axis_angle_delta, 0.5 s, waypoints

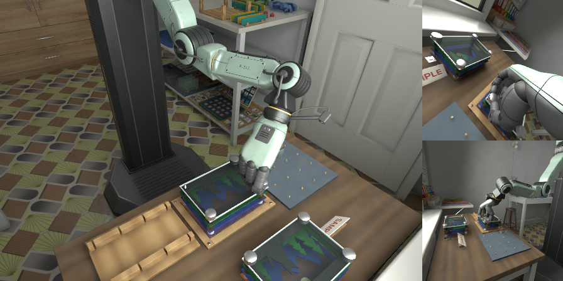R 731 -9 792, 0 0 -100, 31 -95 0, 7, tips 14 38 129, 29 73 131, 8 54 83, -13 50 74. Base. Camera 1057 -388 1304, -65 45 -61, 57 83 1

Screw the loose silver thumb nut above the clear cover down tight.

position: 0.0 0.0 0.0; rotation: 0.17 0.83 -0.53 0.1; gripper: 1.1; thumb: 1.0 -0.3 -0.1; index: -0.7 0.5 -0.1; middle: 0.0 0.0 0.1; ring: 0.0 0.0 -0.1
base: 0.0 0.0 0.0
